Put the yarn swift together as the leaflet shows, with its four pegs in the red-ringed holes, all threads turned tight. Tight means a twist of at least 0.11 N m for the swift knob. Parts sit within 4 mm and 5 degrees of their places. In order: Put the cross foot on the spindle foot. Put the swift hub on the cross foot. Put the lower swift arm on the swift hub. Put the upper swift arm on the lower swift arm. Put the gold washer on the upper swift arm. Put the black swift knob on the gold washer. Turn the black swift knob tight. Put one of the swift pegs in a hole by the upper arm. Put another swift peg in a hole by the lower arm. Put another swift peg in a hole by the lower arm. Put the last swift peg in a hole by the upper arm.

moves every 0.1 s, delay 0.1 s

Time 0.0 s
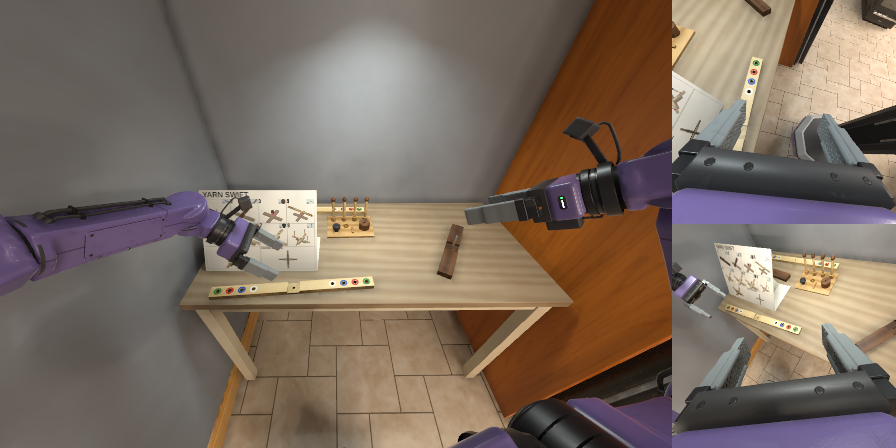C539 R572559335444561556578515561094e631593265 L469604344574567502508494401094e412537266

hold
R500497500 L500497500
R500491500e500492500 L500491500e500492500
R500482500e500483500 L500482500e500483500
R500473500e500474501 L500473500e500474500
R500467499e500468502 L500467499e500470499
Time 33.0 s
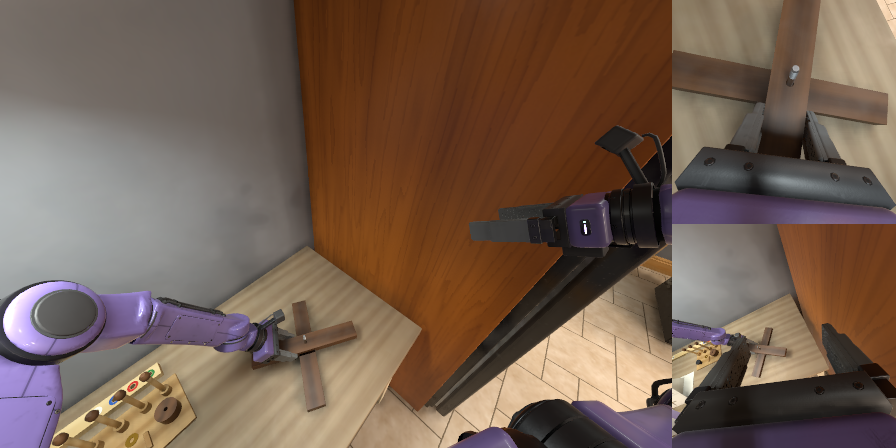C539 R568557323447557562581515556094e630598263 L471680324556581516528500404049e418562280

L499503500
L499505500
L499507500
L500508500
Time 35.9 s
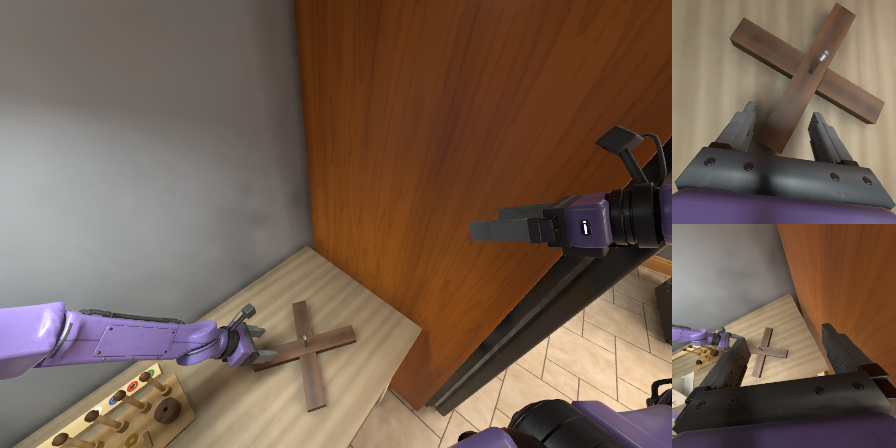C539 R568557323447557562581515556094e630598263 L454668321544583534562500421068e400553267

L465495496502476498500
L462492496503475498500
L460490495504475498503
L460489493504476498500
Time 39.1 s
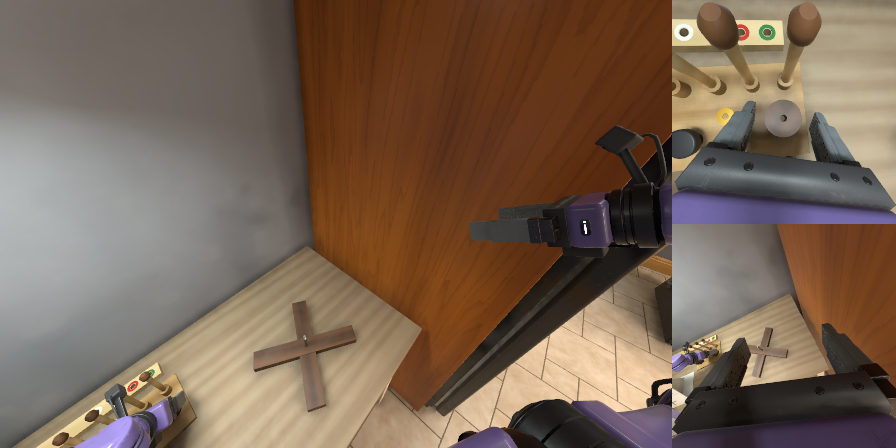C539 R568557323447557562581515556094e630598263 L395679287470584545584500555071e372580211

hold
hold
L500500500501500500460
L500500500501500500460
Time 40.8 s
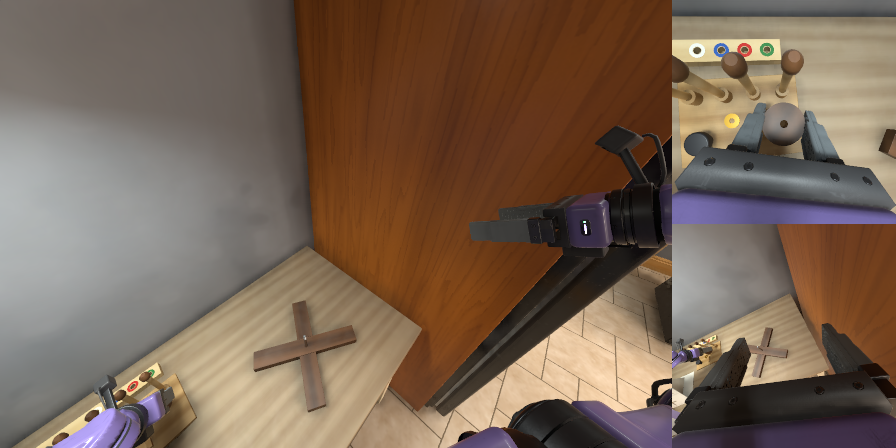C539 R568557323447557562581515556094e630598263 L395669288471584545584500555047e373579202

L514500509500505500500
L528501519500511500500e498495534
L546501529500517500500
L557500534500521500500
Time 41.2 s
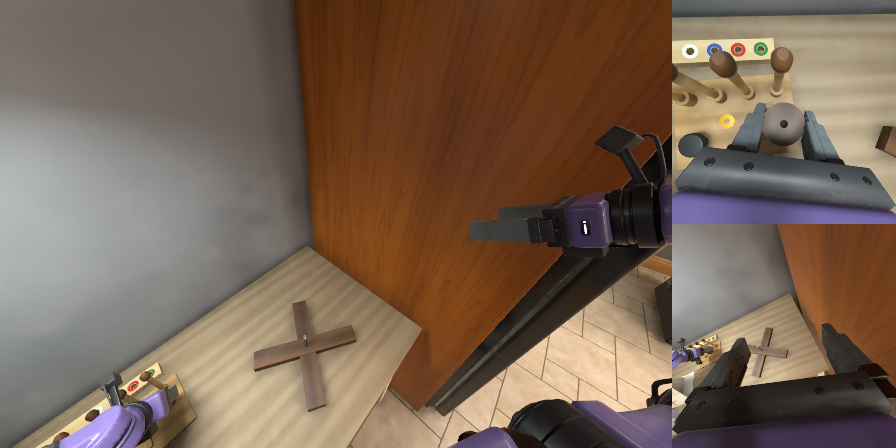C539 R568557323447557563582515556094e630598264 L398669291472584547586500551047e372578207

L565496533500524500500
L569492529500525500500
L570488523500525499500
L571485520500525499500
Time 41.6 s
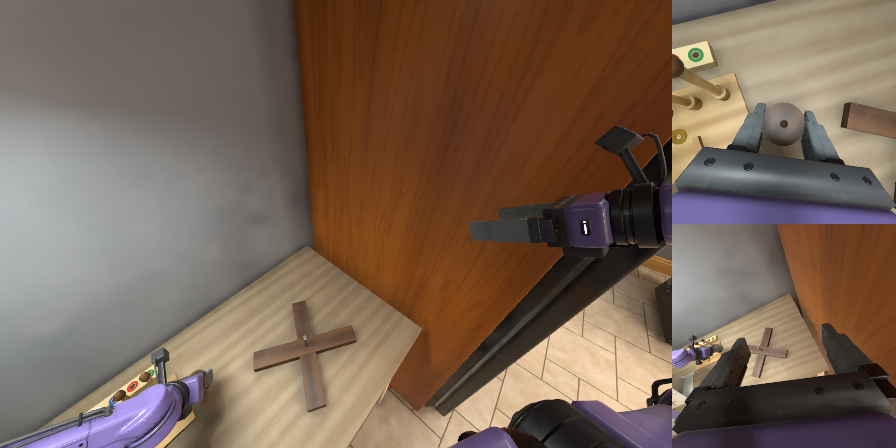C539 R568557323447557562582515556094e630598263 L417668301484584552596501528047e373576227

L571484517500525499500
L572483517500526499500
L572484518500526500500
L572485518500525500500
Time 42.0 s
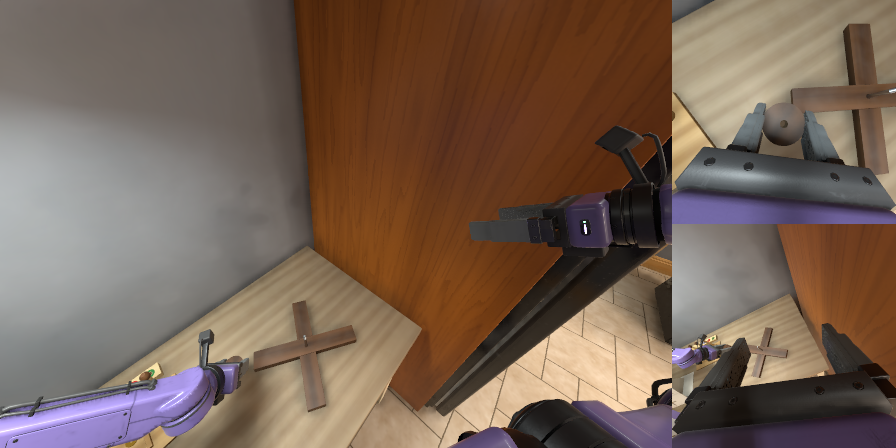C539 R568557323447557563582515556094e630598263 L441664308500584554600500500047e379572244

L571487519500524500500
L568489519500523499500
L559491518500520499500
L546493515500516499500
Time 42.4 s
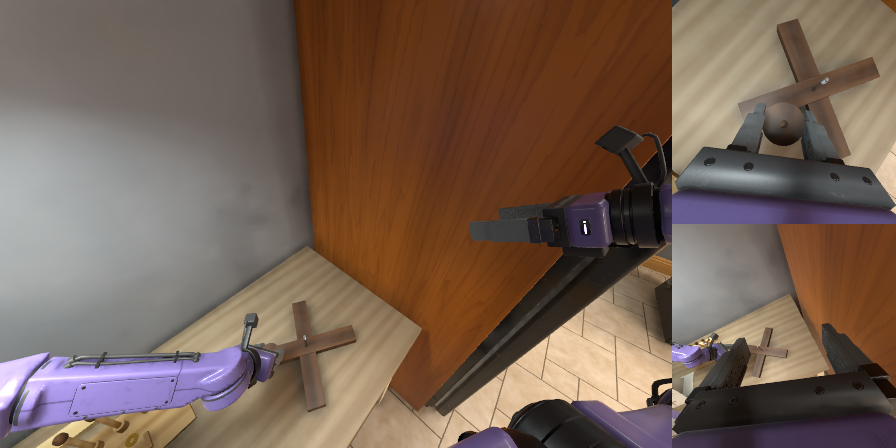C539 R568557323447557562582515556094e630598263 L464659314514584552596501473047e389569260

L529495509
hold
L504499501
hold
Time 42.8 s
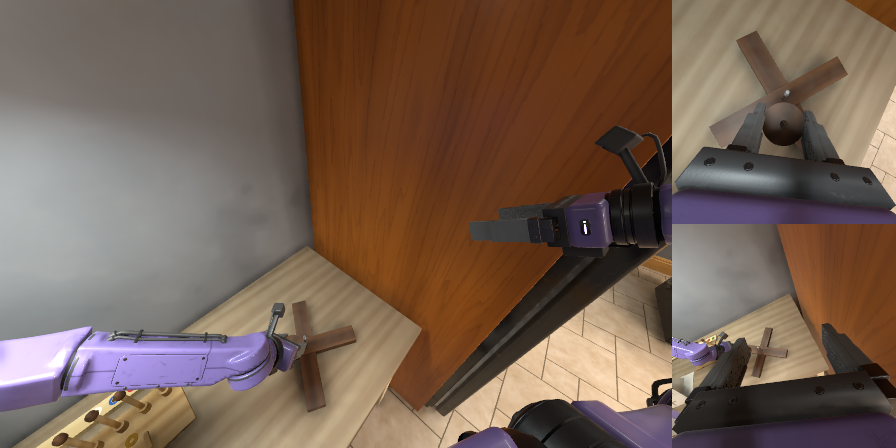C539 R568557323447557562582515556094e630598263 L476658318522584549592500460047e396568267

hold
hold
hold
hold
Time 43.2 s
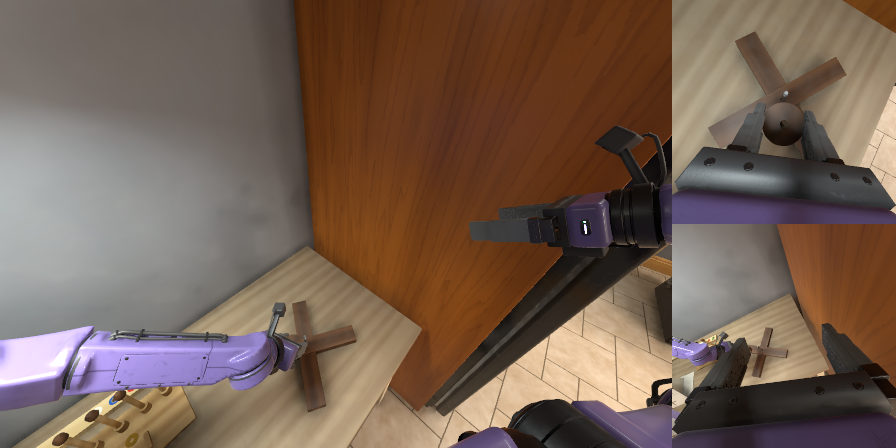C539 R568557323447557562581515556094e630598263 L477658318522584549591500460047e396569268

L499500500
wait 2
L504502511500501500500
L509503520
L513505528
L513507527
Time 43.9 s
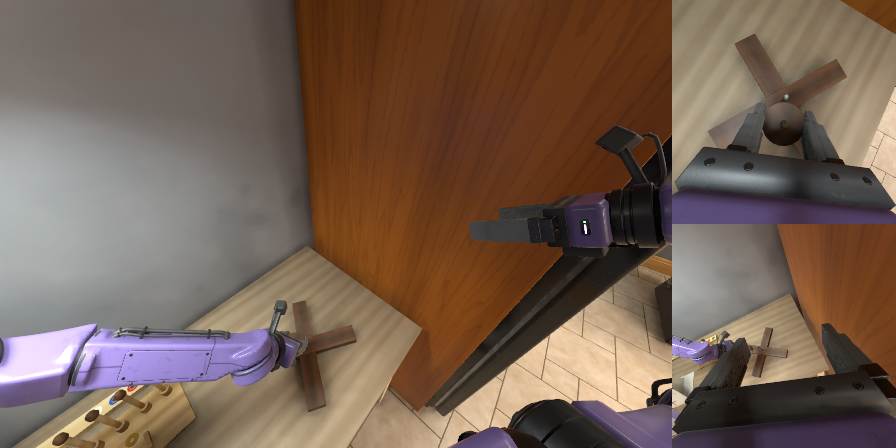C539 R568557323447557562582515556094e630598263 L478658321522584549591500459047e397569269

L510508522501500500500
L507508515
L504509508
L502510503
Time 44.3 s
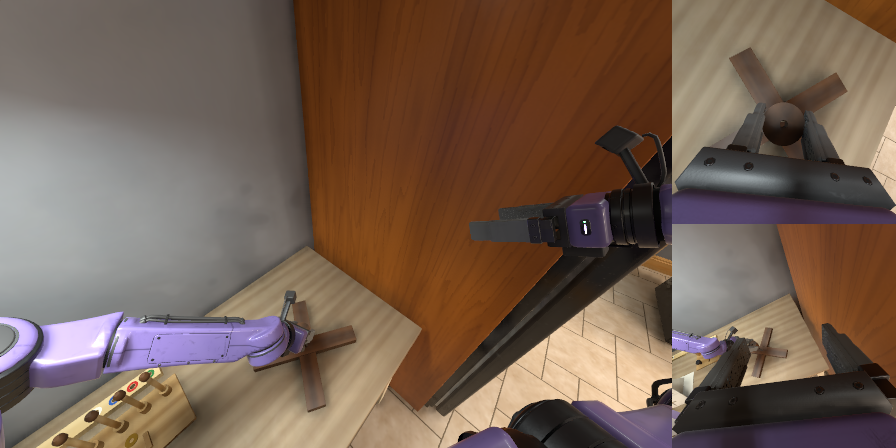C539 R568557323447557562582515556094e630598263 L481661328522584549591500459047e402571273

L500511501
L500513500
L500515500
L500518499
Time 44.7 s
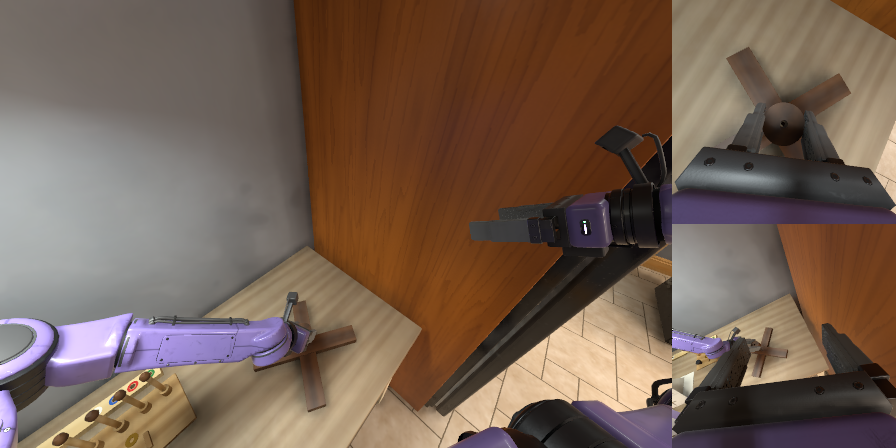C539 R568557323447557562581515556094e630598263 L482664330522584550591500459047e404574274

L499518499499500500500
L499509501
hold
hold
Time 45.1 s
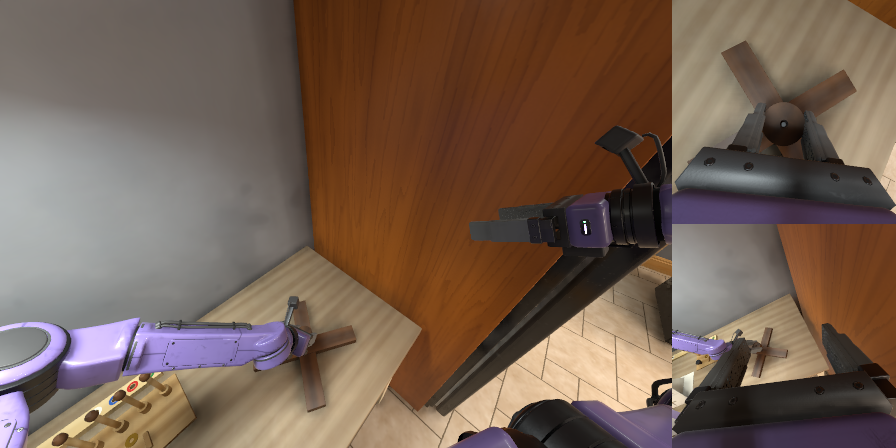C539 R568557323447557562581515556094e630598263 L482669329523584549591500459047e404577274

L499510500
L499520500
L499527500
L499526500
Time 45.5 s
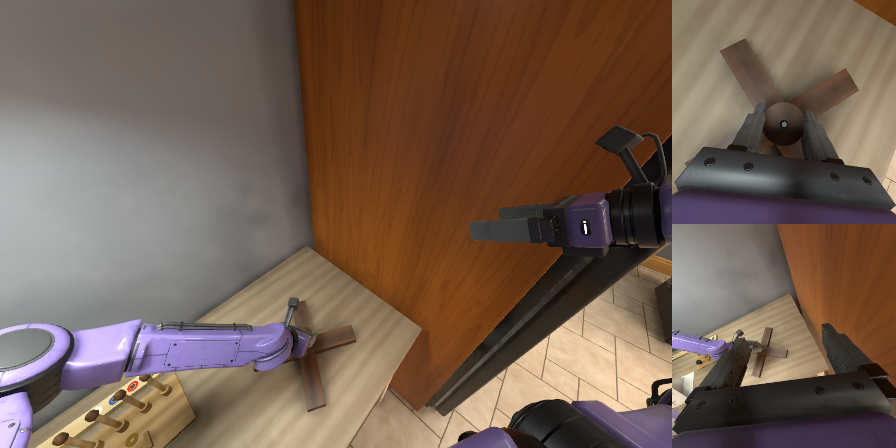C539 R568557323447557562581515556094e630598263 L481671330523584550591500459047e404579275

L500522500
L500516500
L500510500
hold
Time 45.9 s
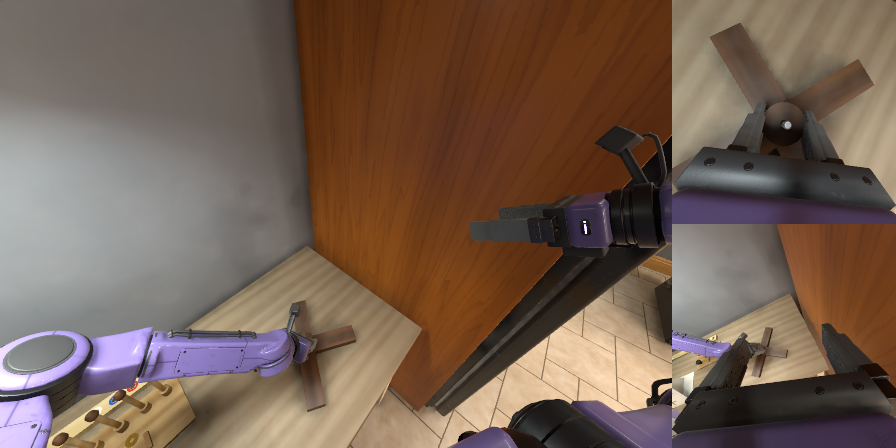C539 R568557323447557562581515556094e630598263 L482679330523584550591500459047e406584275

hold
hold
L500500500500500500519
hold
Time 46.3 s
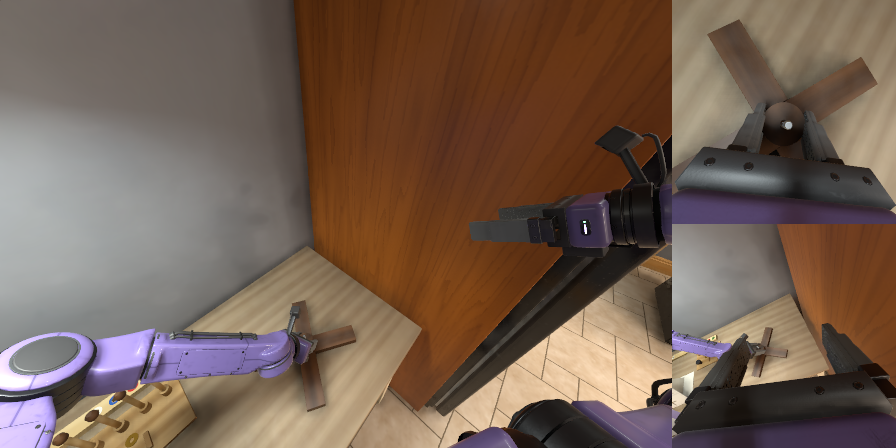C539 R568557323447557562581515556094e630598263 L482680330523584550591500459047e406585275

hold
hold
R499491500 L499492497
R498476499 L497480493
R497458499 L494464487
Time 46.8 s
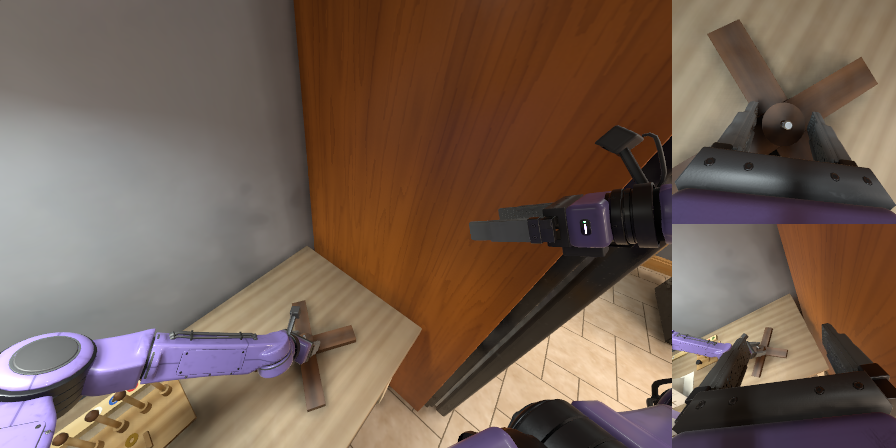C539 R568556323447557562581515556094e630598263 L482680329523584550591500458066e406585275

R496442499500499500500 L491453480
R495432499 L494446478500498500500
R494428499500499500500 L500444479500493500500
R492427499500498500500 L510450482500488500500
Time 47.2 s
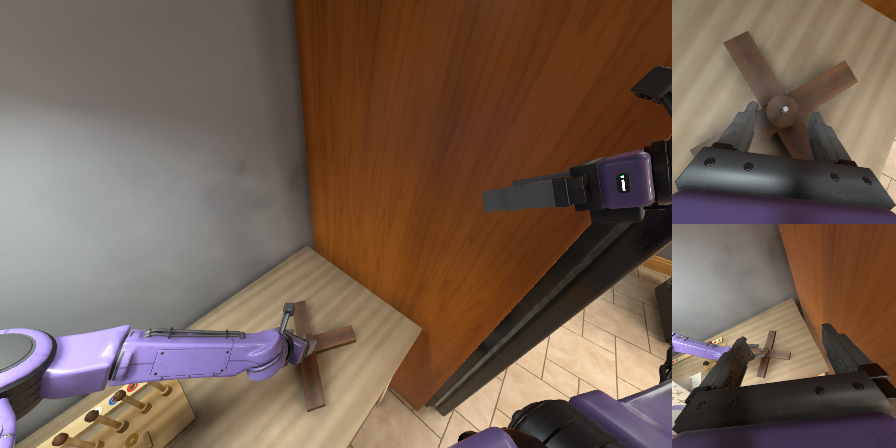C539 R567540323446557562581515557094e631583271 L479666324522584550591500459066e400575272

R489427499500498499500 L519464483500484500500
R484429499499496499500 L523478485500482500500
R476431498499495499500 L521488487500484500500
R468435498499494499500 L515493491500488500500
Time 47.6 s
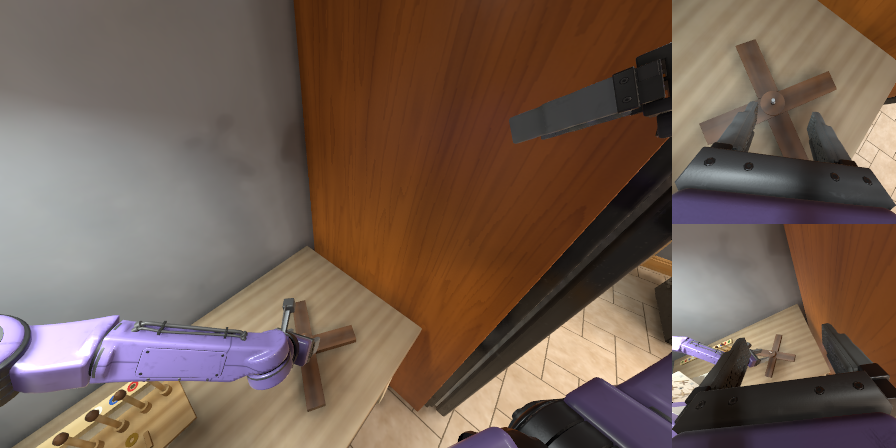C539 R564516322445558560580515558094e627560279 L484653319515583553596500473066e403568273

R459440496499492499500
R458449496498492499500 L503498498500497500500
R462460496498492499500
R472472498499495499500 L500500500
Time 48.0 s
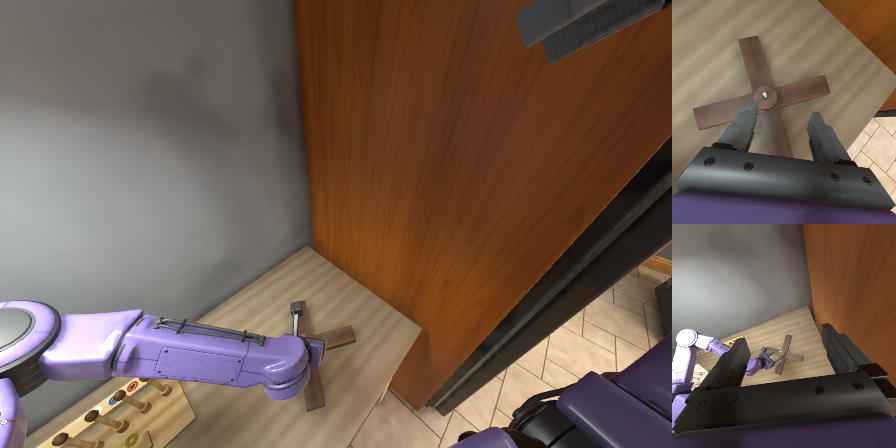C539 R552496321442561554575515564094e617540283 L488651316509583554599500484066e408567276

R485485499
hold
hold
hold
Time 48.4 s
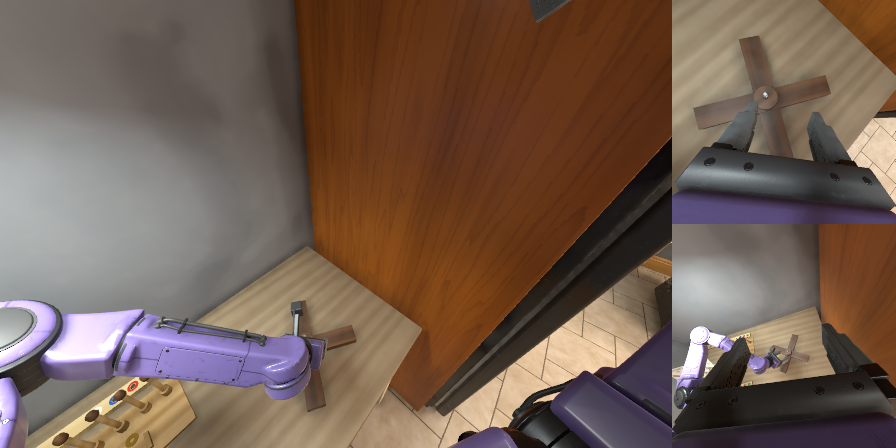C539 R545489320440562550572515568094e611532283 L488651316509583554599500484066e409567277

hold
hold
hold
R500500501500499500500
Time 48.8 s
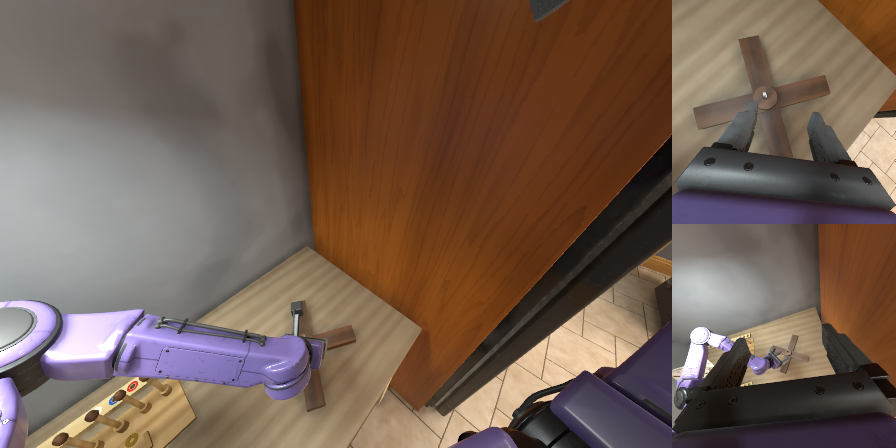C539 R545489320440562551572515568094e610532283 L488651316509583554599500484066e408567277

hold
hold
hold
hold
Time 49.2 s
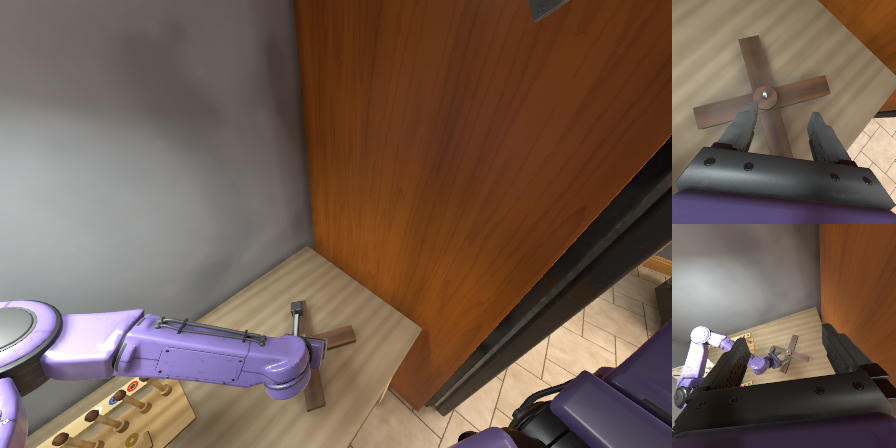C539 R545489321439562550572515568094e610532284 L488651316509583554599500484066e408567277

hold
B499500506
B498500517
B497500531
L498500499 B495500543
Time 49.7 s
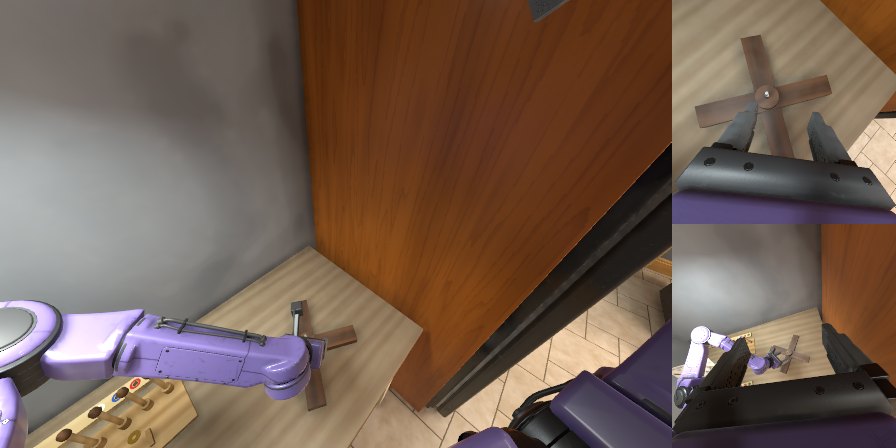C539 R545489321439562550572515568094e610532284 L488651316509583554599500484066e408567276

R497500500 B494500554
R497500500 B493500563
B492499571
B491499577
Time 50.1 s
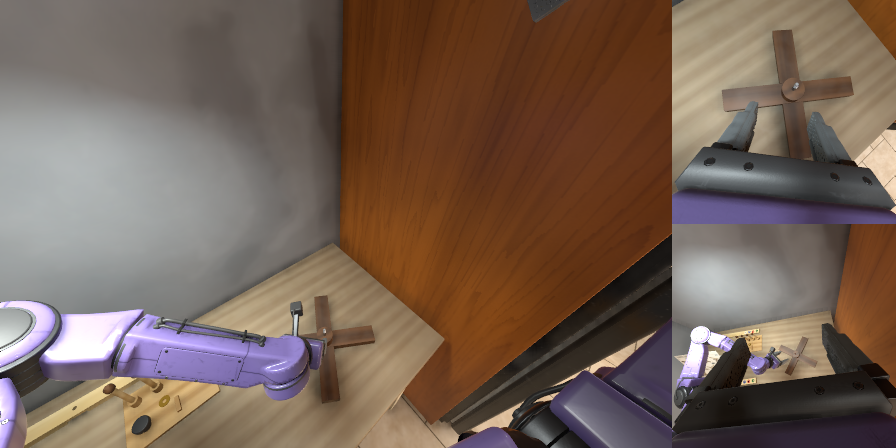C539 R545489321439562550572515568094e610532284 L488651316509583554599500484066e408567276

R499499499 B491499581
R499499499 L499499500 B491499582
B490499582
B491499579
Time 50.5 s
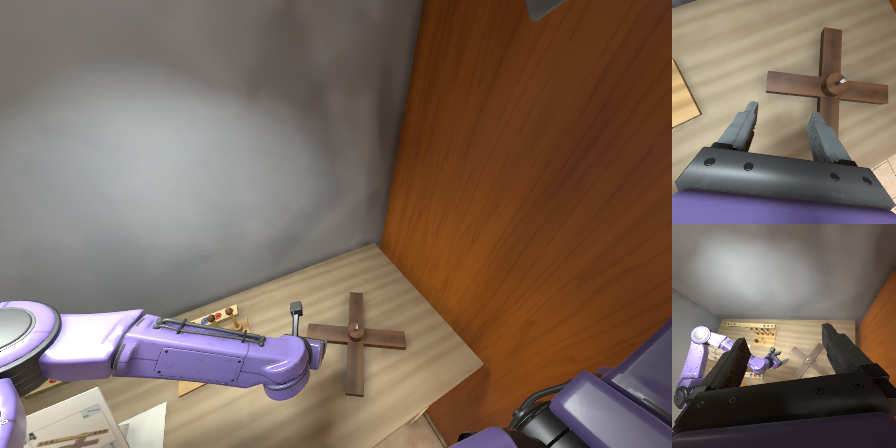C539 R545489321439562550572515568094e610532284 L488651316509583554599500484066e408567276

B491499574
B492499567
B493500558
L501500499 B495500548
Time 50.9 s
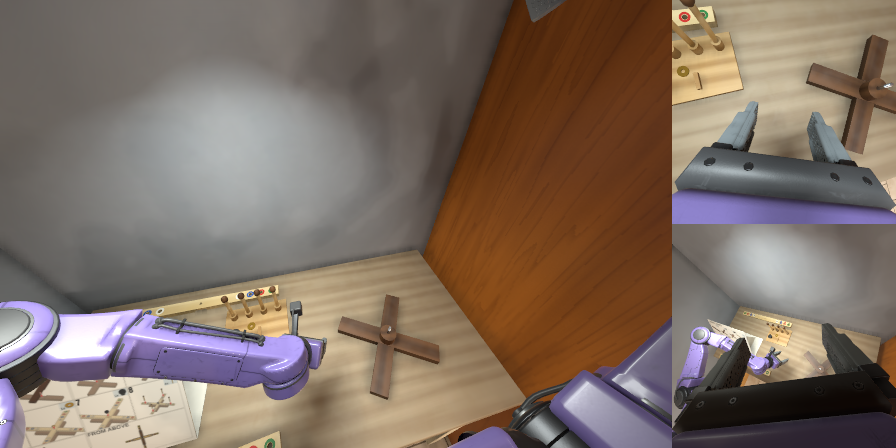C539 R545489321439562550572515568094e610532284 L488651316509583554599500484066e408567276

R501500500 B496500537
B497500525
R502500500 L501500500 B499500512
R503500499 L502500500 B500500504
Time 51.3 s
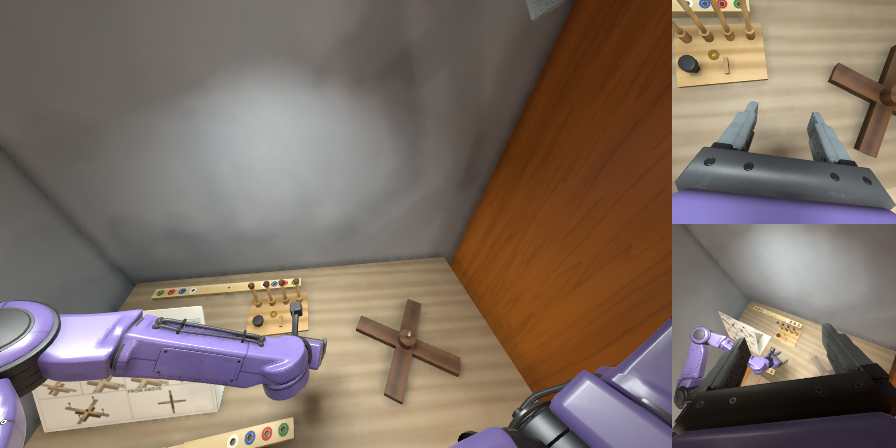C539 R545489321439562550572515568094e610532284 L488651316509583554599500484066e408567276

B500500502
B499500503
B499500505
B499500508
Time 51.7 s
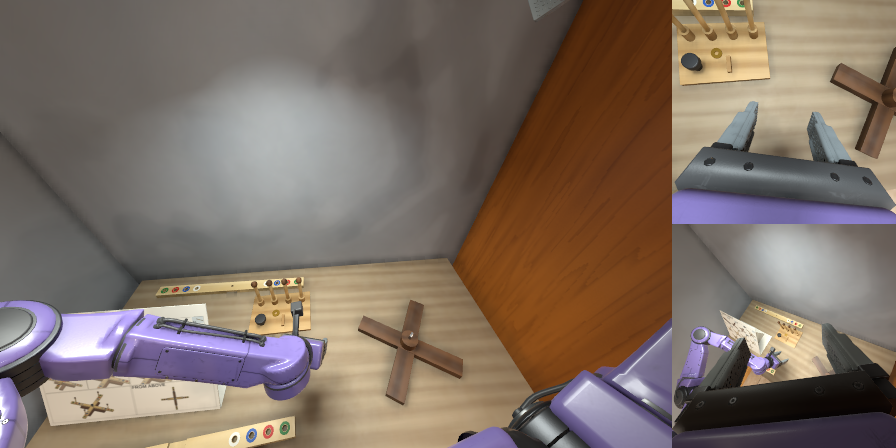C539 R545489321439562550572515568094e610532283 L488651316509583554599500484066e408567276

B499500510
B499500511
B499500512
B499500513
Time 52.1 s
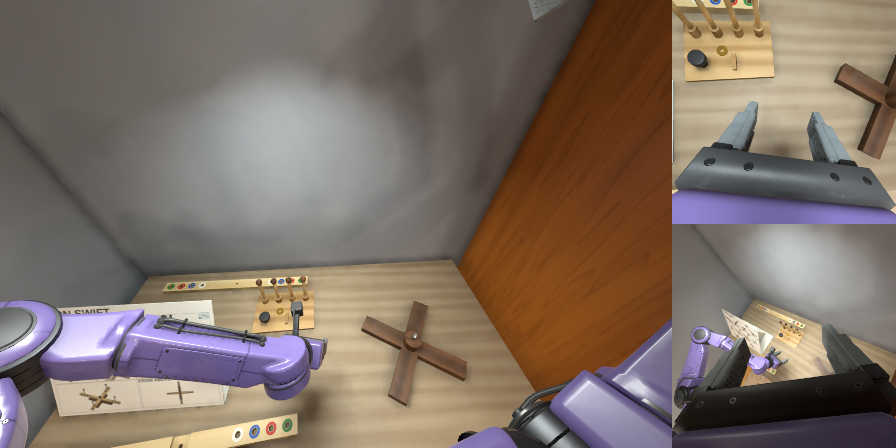C539 R545489321439562550572515568094e611532284 L488651316509583554599500484066e409567277

B498500515
B498500516
B498500517
B498500517
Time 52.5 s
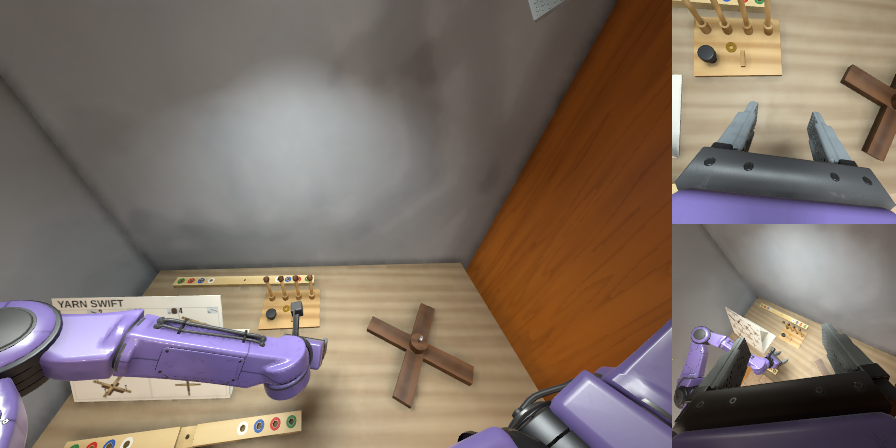C539 R545489321439562550572515568094e610532284 L488651316509583554599500484066e408567276

B498500518
B498500518
B498500519
B498500519
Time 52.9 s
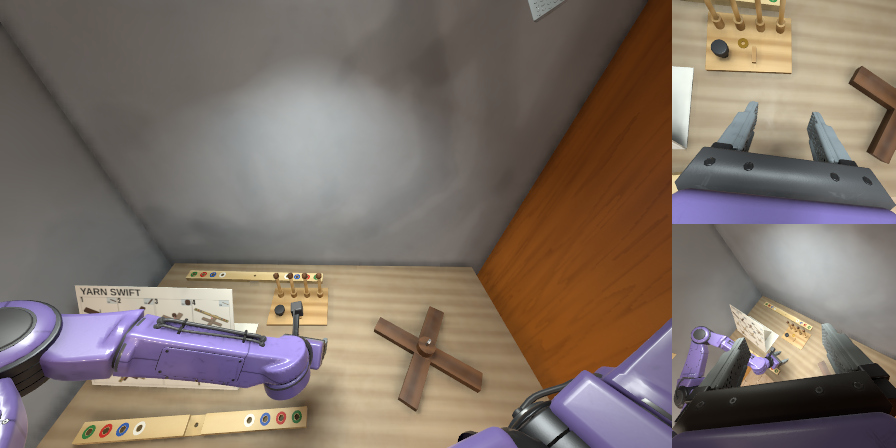C539 R545489321439562550572515568094e610532284 L488651316509583554599500484066e408567277

B498500519
B498500518
B498500517
B498500517
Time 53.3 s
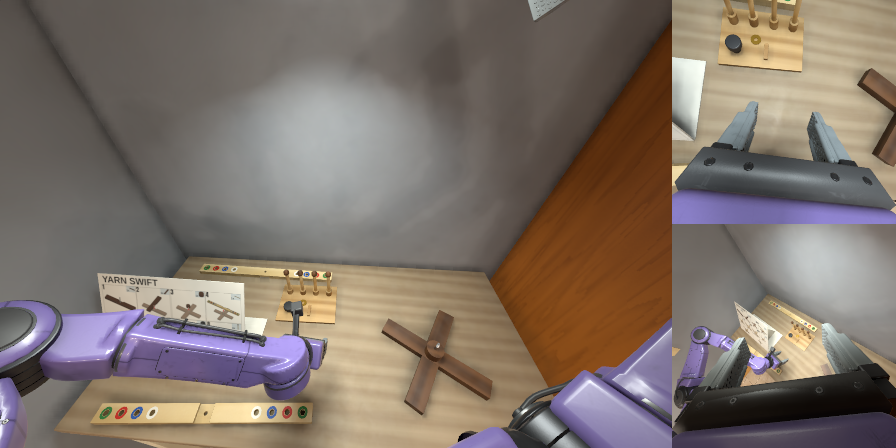C539 R545489321439562550572515568094e610532284 L488651316509583554599500484066e408567277

B498500516
B498500515
B498500514
B499500513
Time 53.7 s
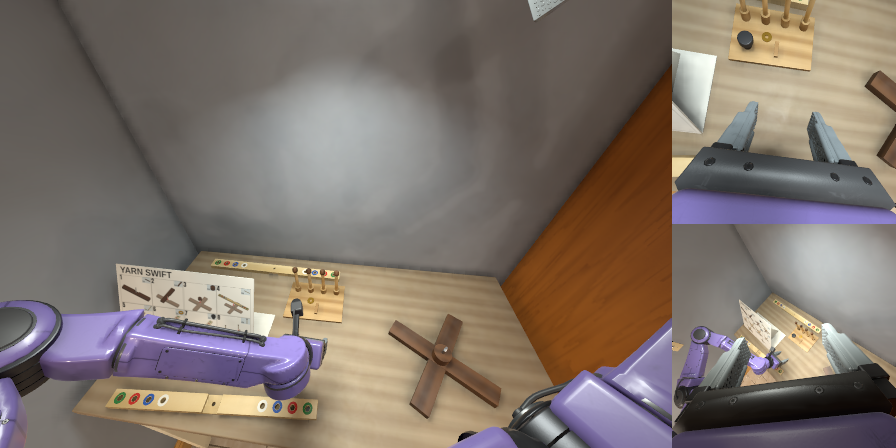C539 R545489321439562550572515568094e610532284 L488651316509583554599500484066e408567277

B499500512
B499500510
B499500508
B499500506
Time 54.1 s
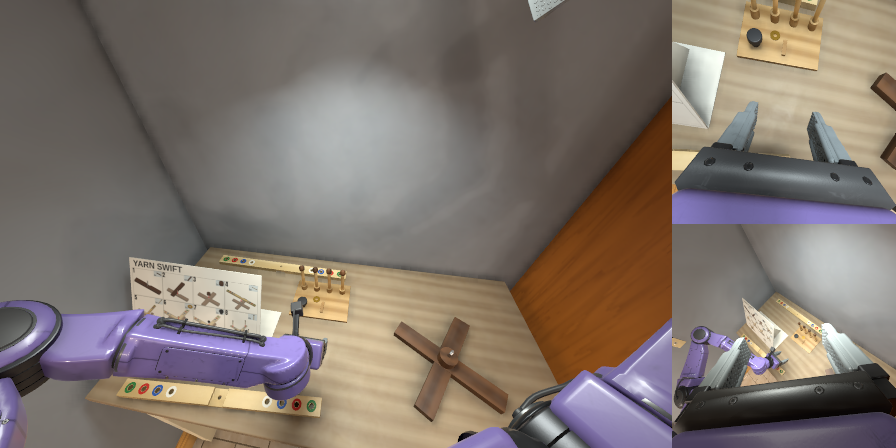C539 R545489321439562550572515568094e610532284 L488651316509583554599500484066e408567276

B499500505
B500500504
hold
hold
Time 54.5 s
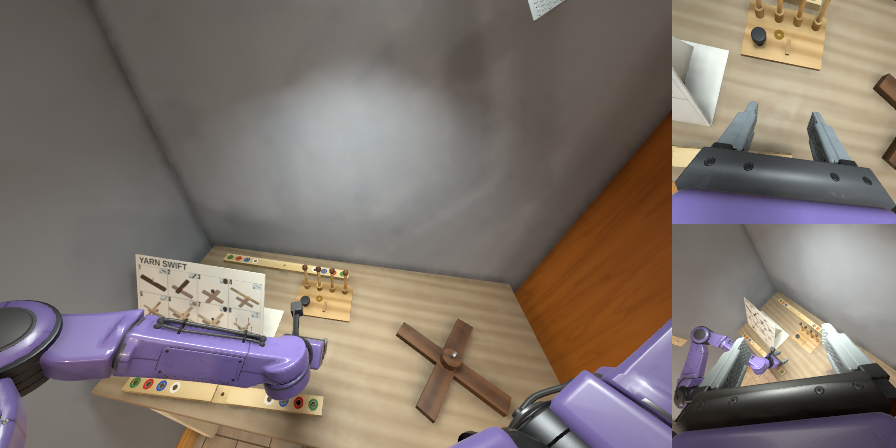C539 R545489321439562550572515568094e610532284 L488651316509583555599500484066e408567277

B499500502
B499500504
B499500506
B499500507
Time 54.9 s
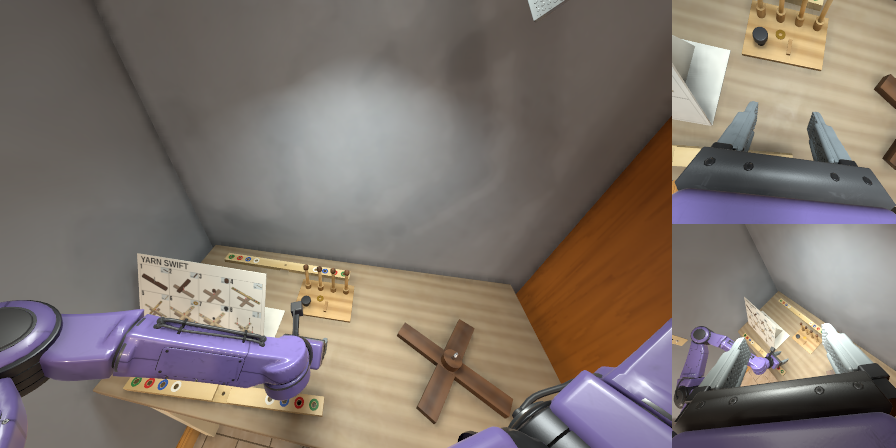C539 R545489321439562550572515568094e610532283 L488651316509583554599500484066e408567276

B499500508
B499500508
B499500508
B499500508
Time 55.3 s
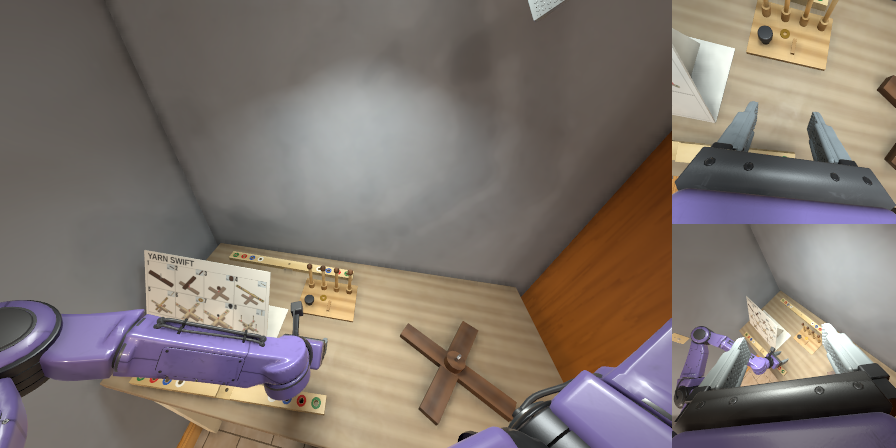C539 R545489321439562550572515568094e610532284 L488651316509583554599500484066e408567277

B499500508
B500500507
B500500506
B500500504
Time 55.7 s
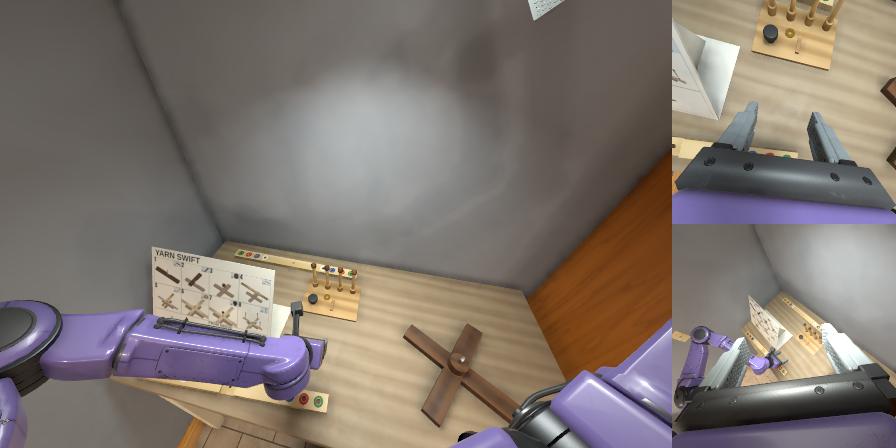C539 R545489321439562550572515568094e610532284 L488651316509583554599500484066e408567277

hold
hold
hold
R499500500500500500500
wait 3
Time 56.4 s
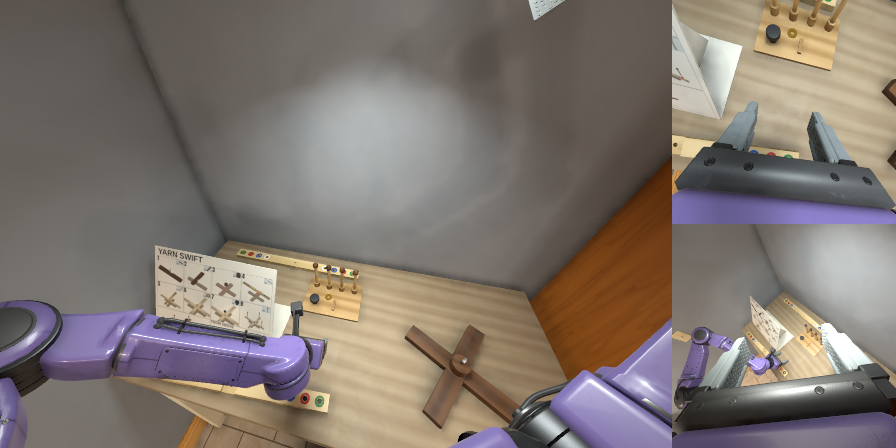C539 R546489321439561550572515568094e611533284 L488651316509583554599500484066e408567277

hold
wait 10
L490506497500495500500
L479513493500489500500
L467521489500482500500
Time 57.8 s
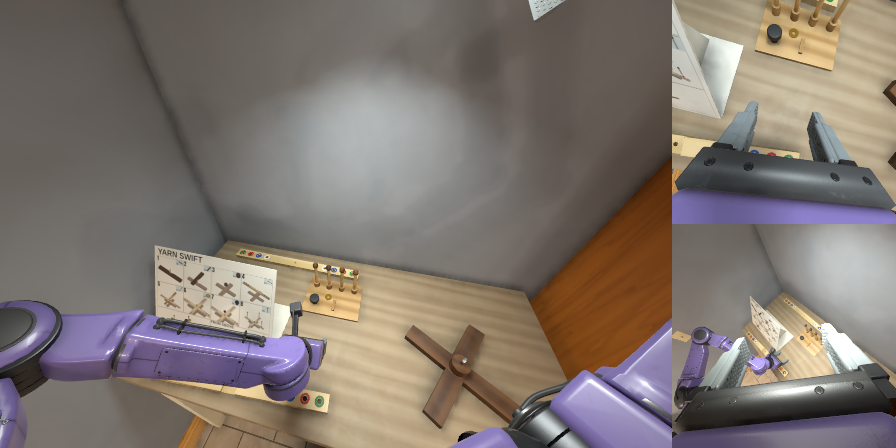C539 R545489321439561550572515568094e611533284 L486652316507583555599500486066e408567276

L462524487500479500500
L463523488500477500500
L468520490499476500500
L474517492498475500500
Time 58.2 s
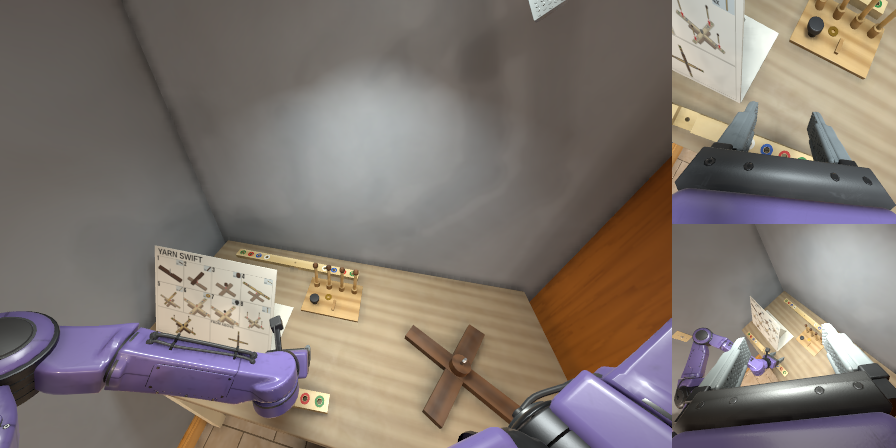C539 R545489321439561550572515568094e611533284 L475659312495583555600499510066e405571275

L480514494498475500500
L484512495497475500500
L487510496497475500500
L489508497497476499500
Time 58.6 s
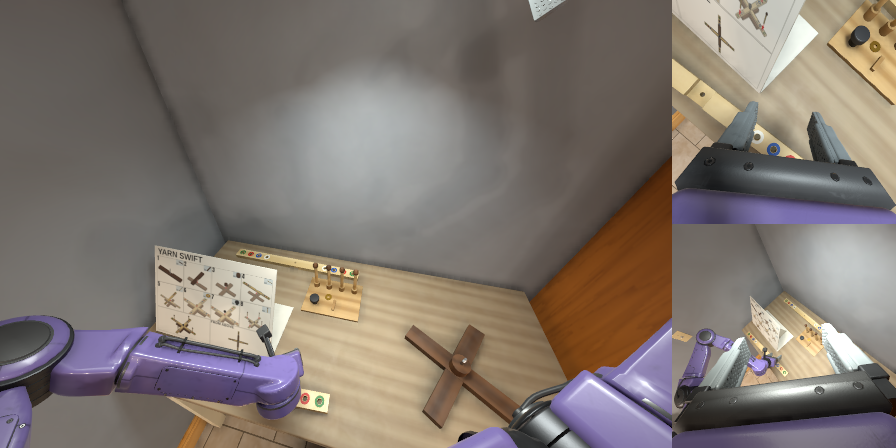C539 R545489321439561550572515568094e611533284 L468664310481585549593500537066e406575276

L491508497497476499500
L490507496498476499500
L489507495498475499500
L486506494499475499500
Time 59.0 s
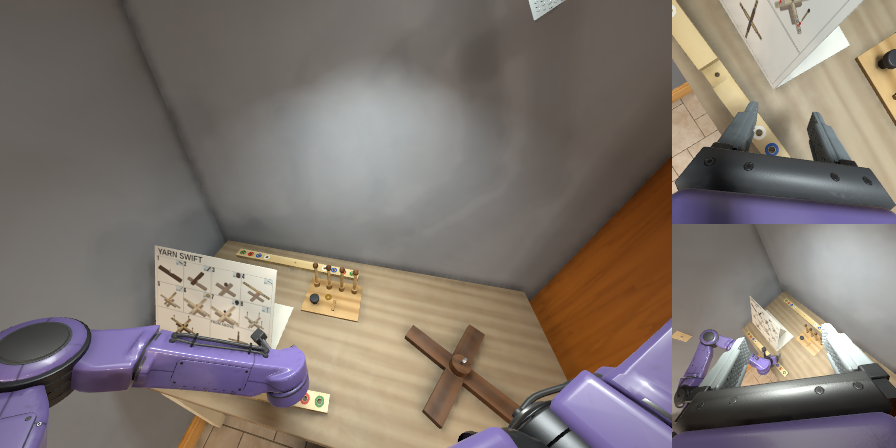C539 R545489321439561550572515568094e611533284 L465666309469587540579500561066e408578277

L485506493500475500500
L482506492500476501500
L481505491501476501500
L478505490501476502500
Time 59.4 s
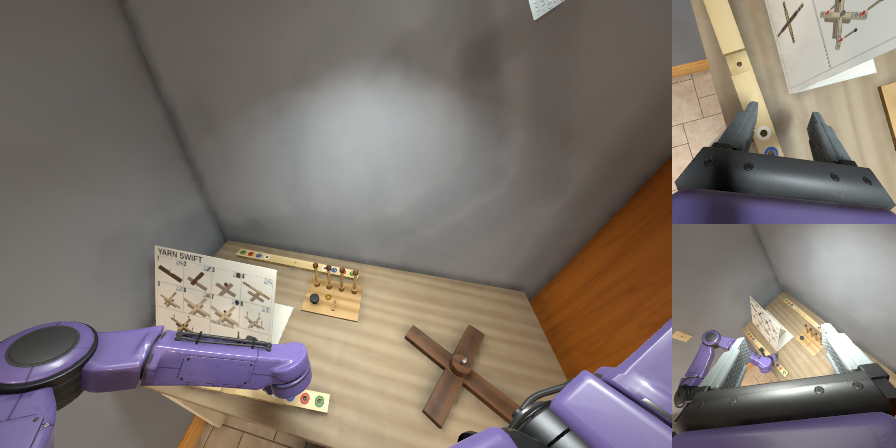C539 R545489321439561550572515568094e611533284 L460668307460587529559500581066e409581277

L476504489502475503500
L474504488501476504500
L474506488501476504500
L474512489501479504500
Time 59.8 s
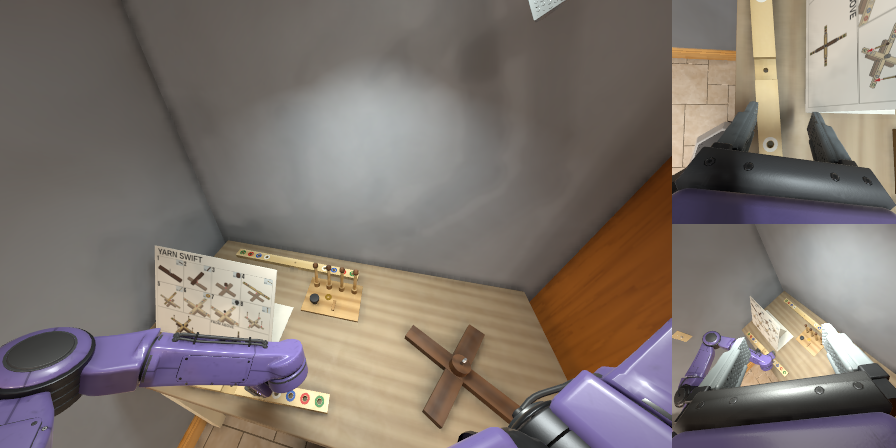C539 R545489321439561550572515568094e611533284 L452670303451585518534500594066e407583276

L474518491501482503500
L477525495
L481528498500494501500
L488522500
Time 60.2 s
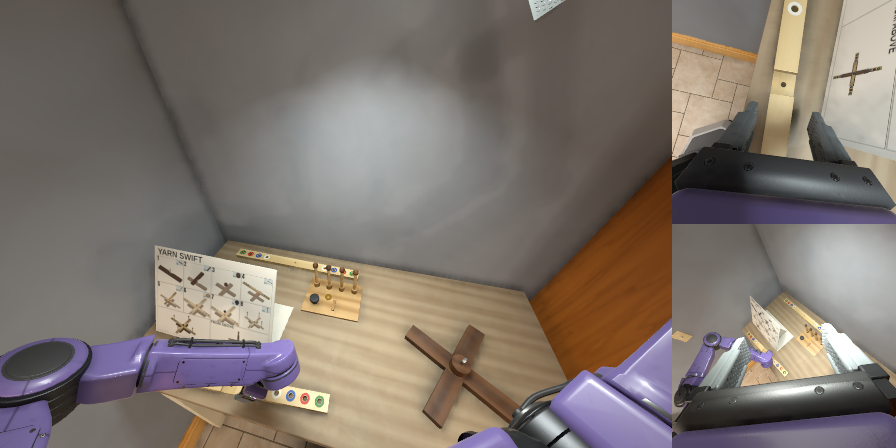C539 R545489321439561550572515568094e611533284 L444676301446583509516500599066e405587274

hold
hold
hold
hold
L498507499
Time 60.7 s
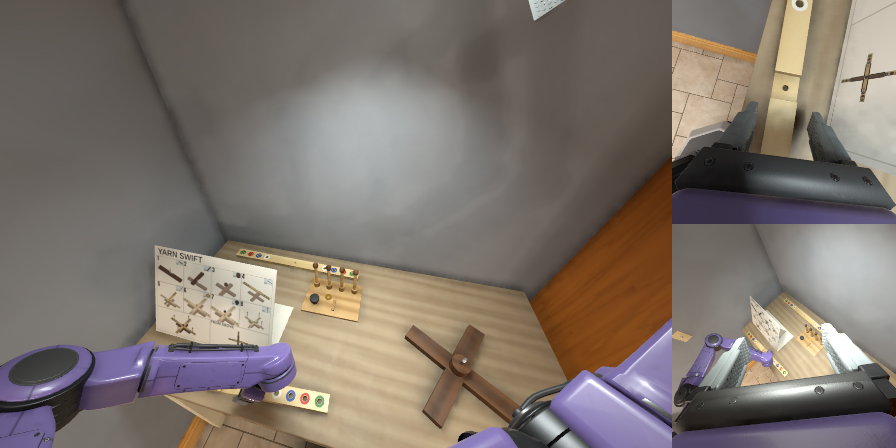C539 R545489321439561550572515568094e611533284 L442680301445583508515500599066e404590273

L496514499500501500500
L494519499
L494518500
L496512500
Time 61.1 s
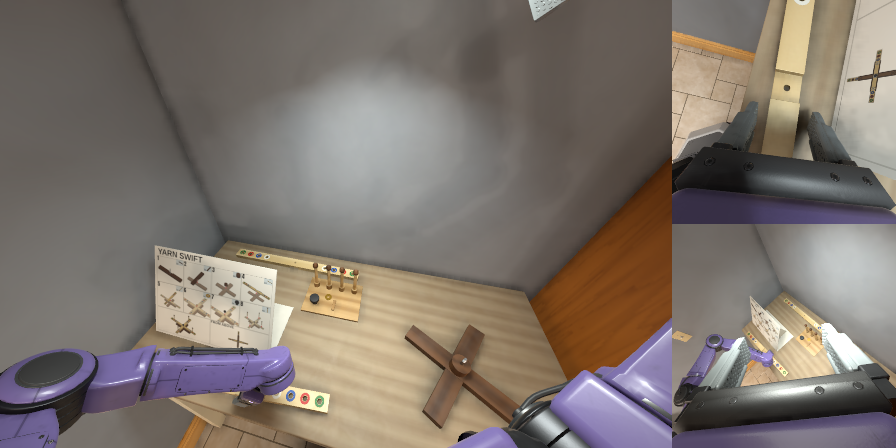C539 R545489321439561550572515568094e611533284 L440684300445583509516500599066e404592272

L498507500
hold
L500500500500500500460
L500500500500500500460
